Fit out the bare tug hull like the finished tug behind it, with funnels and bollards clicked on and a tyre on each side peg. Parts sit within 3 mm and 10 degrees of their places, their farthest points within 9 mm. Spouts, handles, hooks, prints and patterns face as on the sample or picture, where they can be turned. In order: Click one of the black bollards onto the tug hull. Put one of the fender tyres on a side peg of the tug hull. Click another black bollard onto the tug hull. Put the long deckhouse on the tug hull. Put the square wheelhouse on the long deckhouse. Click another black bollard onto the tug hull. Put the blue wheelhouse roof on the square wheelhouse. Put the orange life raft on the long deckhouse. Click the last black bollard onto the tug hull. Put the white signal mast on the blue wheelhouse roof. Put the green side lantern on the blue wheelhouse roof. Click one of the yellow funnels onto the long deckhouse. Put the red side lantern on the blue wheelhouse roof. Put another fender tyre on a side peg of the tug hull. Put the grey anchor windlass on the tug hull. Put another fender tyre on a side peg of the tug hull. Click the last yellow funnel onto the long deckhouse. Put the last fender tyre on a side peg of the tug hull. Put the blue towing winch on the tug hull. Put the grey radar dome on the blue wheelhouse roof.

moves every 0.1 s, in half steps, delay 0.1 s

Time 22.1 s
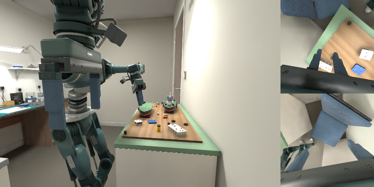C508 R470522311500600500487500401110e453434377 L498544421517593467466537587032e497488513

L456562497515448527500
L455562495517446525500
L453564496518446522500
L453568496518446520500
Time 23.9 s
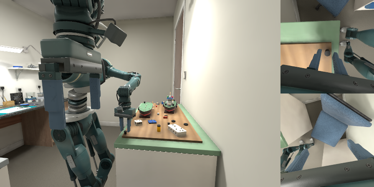C508 R470522311500600500487500401110e453434377 L478578419500600501408500539032e489507491

L500510500
hold
hold
L500500500500500500468
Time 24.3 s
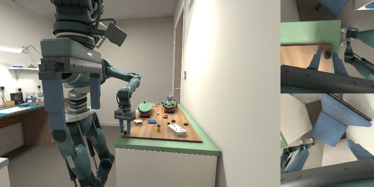C508 R470522311500600500487500401110e453434377 L478580419500600501408500539032e489508491

hold
hold
hold
hold
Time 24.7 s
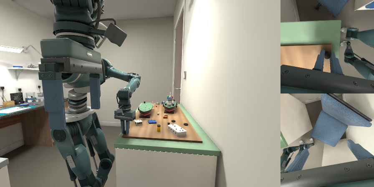C508 R470522311500600500487500401110e453434377 L478580419500600501408500539016e489508491

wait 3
L502482506
L504462515
L513454542
L521460571
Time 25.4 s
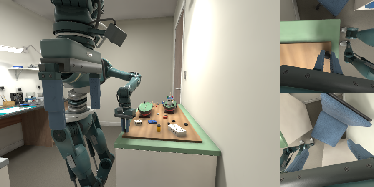C508 R470522311500600500487500401110e453434377 L479576421500600500408500539016e490506493

L527466592
L529474600
L529480602
L530482604
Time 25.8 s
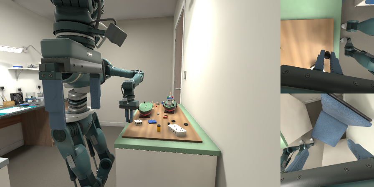C508 R470522311500600500487500401110e453434376 L484569438500600500408500539016e496501511

L530482604
L530482604
L530480604
L529480602
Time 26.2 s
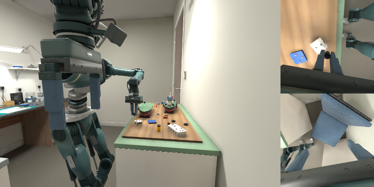C508 R470522311500600500487500401110e453434376 L491564463500600500408500539016e495495539

L529480602
L529482602
L528484598e457478588
L526486590e455480580
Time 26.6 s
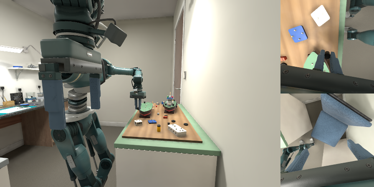C508 R470522311500600500487500401110e453434376 L497560485500600500408500539016e487491560

L521500571e463488557
L515510548e476500533
L508510523
L502506508
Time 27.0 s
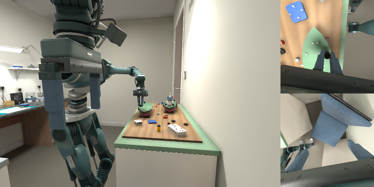C508 R470522311500600500487500401110e453435377 L501560498500600500408500539016e481490569

hold
hold
L499504498
L501508498
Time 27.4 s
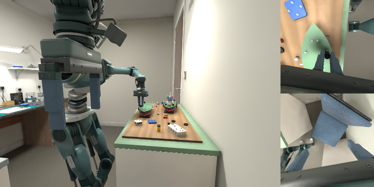C508 R470522311500600500487500401110e453435377 L501561498500600500408500539016e481490569

L501512498
L500514500
L498518501
L498520501
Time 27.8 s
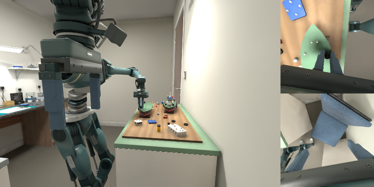C508 R470522311500600500487500401110e453435377 L501564498500600501408500539016e482492568

L498520501
L497526503
hold
hold
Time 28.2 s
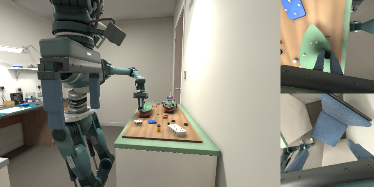C508 R470522311500600500487500401110e453435377 L501565498501600500408501540016e481492568

hold
L498510501501500502500
L500498500500500500500
L500496500
hold
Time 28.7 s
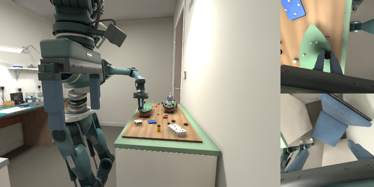C508 R470522311500600500487500401110e453435377 L501565498501600500408501540016e481492568

hold
hold
L500496500500500500510
L500496500500500500507
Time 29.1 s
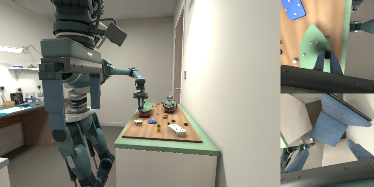C508 R470522311500600500487500401110e453435377 L501565498501600500408501540016e481492568

hold
hold
L499496498500500500508
L501478496500498500500
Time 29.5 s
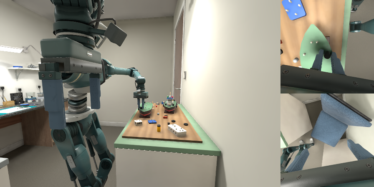C508 R470522311500600500487500401110e453435377 L501564498501600500408501540023e481492569

L508462490500494500500
L522462473498472499500
L533476454494450500540
L536490449492438500540
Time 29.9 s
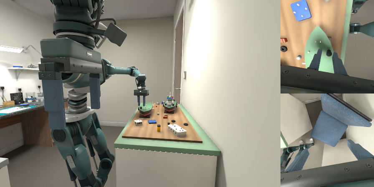C508 R470522311500600500487500401110e453435377 L504557494502600499404502527035e484490565

L534500450492434500532e525502460
L533504454492432500500
L532506456492432502500
L529508459490432503500
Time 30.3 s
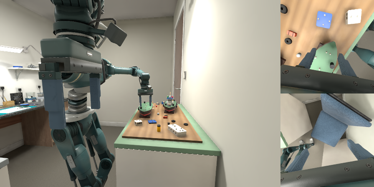C508 R470522311500600500487500401110e453434377 L511557484503600494402502479071e489491557

L527508460490434503500
L527506460491434504500
L527506462489434505500
L525506462489434505500
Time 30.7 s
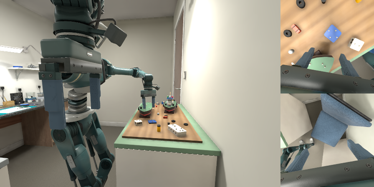C508 R470522311500600500487500401110e453434377 L517558475504599489424496435071e491494551

L523506463489434507500
L524506465490434509500e509506473
L524506465490434509500
L526506464490434509500
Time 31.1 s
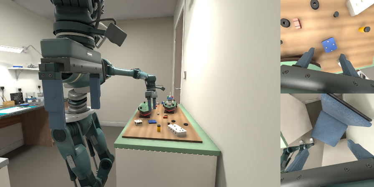C508 R470522311500600500487500401110e453434377 L522560467505599484463487408071e493496545

L526506464488434509500
L526504464489434511500
L523506463489434511500
L525506462489434511500
